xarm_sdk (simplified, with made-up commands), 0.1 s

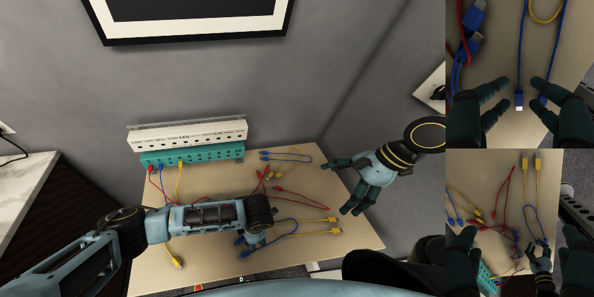R 282 -372 1021, 5 26 -97, -98 19 0, 112, tips 18 -66 131, 19 66 131, -19 66 131, -19 -66 131. L 246 -123 823, 0 -1 -100, -95 -32 1, 27, tips 19 22 131, 19 -22 131, -19 -22 131, -19 22 131. Base. Camera 127 -16 1449, 63 -11 -77, -17 -99 0
right.set_servo_cartesian([281.7, -371.8, 1020.9, 179.8, 15.2, -100.7])
right.set_gripper_position(850)
right.move_thumb(18.5, -66.0, 131.0)
right.move_index(18.6, 66.0, 131.2)
right.move_middle(-18.6, 66.2, 131.3)
right.move_ring(-18.6, -66.1, 131.3)
left.set_servo_cartesian([246.3, -123.2, 823.0, 179.6, -0.6, -71.6])
left.set_gripper_position(209)
left.move_thumb(18.9, 21.6, 130.7)
left.move_index(18.6, -22.0, 130.9)
left.move_middle(-18.6, -21.6, 131.0)
left.move_ring(-18.6, 21.7, 130.9)
base.move(0.0, 0.0, 0.0)

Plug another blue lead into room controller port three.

right.set_servo_cartesian([281.8, -371.4, 1021.0, 179.8, 15.1, -100.7])
right.move_thumb(18.5, -65.7, 131.2)
right.move_index(18.6, 65.9, 131.4)
right.move_middle(-18.6, 66.2, 131.5)
right.move_ring(-18.6, -66.0, 131.3)
left.set_servo_cartesian([246.9, -118.0, 802.0, 179.6, -0.9, -70.4])
left.set_gripper_position(213)
left.move_index(18.6, -23.0, 130.6)
left.move_middle(-18.6, -21.5, 131.1)
left.move_ring(-18.6, 21.6, 130.9)
